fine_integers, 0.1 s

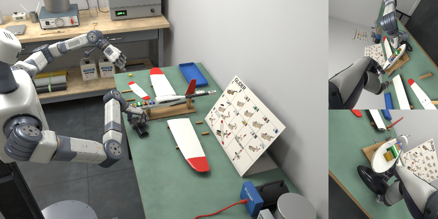R 560 45 17, 2 -34 -94, 100 4 1, 47, tips 16 18 124, 23 82 125, 7 77 125, -10 40 65, -21 39 59. L 578 300 238, 58 -4 -81, -4 100 -7, 13, tips 15 -28 124, 15 -67 125, 6 -44 74, -10 -40 66, -21 -39 60. Base. Camera 228 -1019 1000, 33 71 -62, 91 -42 -1
56018,4451,1699,19839,20696,-3357,4662,1560,1777,12395,2325,8192,12502,662,7686,12521,-974,4010,6525,-2147,3929,5895,57838,29996,23808,-736,25205,-754,1263,1459,-2752,12375,1528,-6665,12521,619,-4364,7437,-984,-4006,6630,-2142,-3937,5962,0,0,0

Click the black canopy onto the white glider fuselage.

55928,4430,1484,19835,20748,-3467,2940,1619,3303,12123,2337,7280,12496,560,6873,12317,-974,4010,6225,-2047,4029,5595,57869,29999,23796,-736,25208,-754,1272,1473,-2729,12378,1515,-6632,12513,633,-4339,7422,-987,-3997,6623,-2122,-3938,5974,-8,1,0
